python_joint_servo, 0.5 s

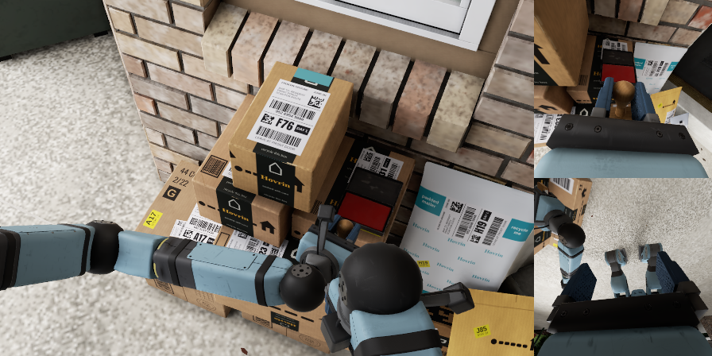R joints 98 14 -85 90 -82 97 -102, 563 19 1001, 0 0 -100, 0 -100 0, 94. L joints 30 21 -40 95 148 85 73, 692 285 747, 73 59 -35, 63 -78 0, 30. Torso joints 145. Camera 395 -155 1674, 18 54 -82, 94 -35 -2
right.servo_j([1.714, 0.236, -1.478, 1.576, -1.430, 1.695, -1.787])
right.gripper.move(0.094)
left.servo_j([0.516, 0.375, -0.694, 1.658, 2.579, 1.484, 1.270])
left.gripper.move(0.030)
torso.move(0.145)

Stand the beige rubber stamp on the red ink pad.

left.servo_j([0.539, 0.398, -0.729, 1.598, 2.510, 1.430, 1.327])
left.gripper.move(0.026)
